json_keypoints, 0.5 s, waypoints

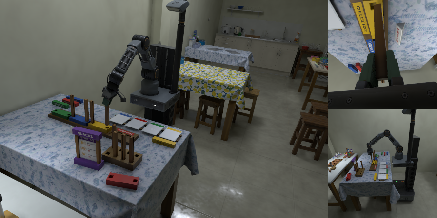R 552 -39 238, 4 -37 -93, 99 12 -1, 17. Base. Camera 1620 806 839, -83 -36 -42, -43 90 8
{"arm": {"points": [547.8, 5.4, 349.1, 533.7, -41.4, 237.9, 570.8, -37.1, 237.7]}, "base": [0.0, 0.0, 0.000]}

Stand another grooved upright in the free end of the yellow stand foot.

{"arm": {"points": [562.0, -19.2, 339.5, 551.3, -65.3, 228.8, 571.7, -65.1, 228.6]}}
